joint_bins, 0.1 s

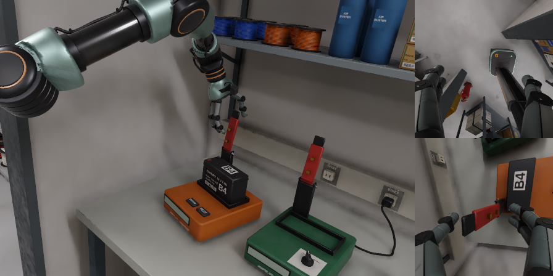R joints -36 129 76 -74 58 58, 509 -671 295, 6 -43 -90, -56 74 -39, 85, tips 0 -52 146, 12 51 147, -12 51 147. L joints 16 134 134 -46 75 -59, 315 326 408, 0 0 -100, 0 -100 0, 126, tips 0 75 145, 12 -74 147, -12 -74 147. Torso joints 813. Camera -485 -512 634, 92 -8 -38, -5 -99 10

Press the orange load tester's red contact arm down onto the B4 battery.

128 129 128 129 128 128 173 128 128 128 128 128 128 128 128 128 128 127 128 128 128 128 255 128 128 128 128 128 128 128 128 128 128
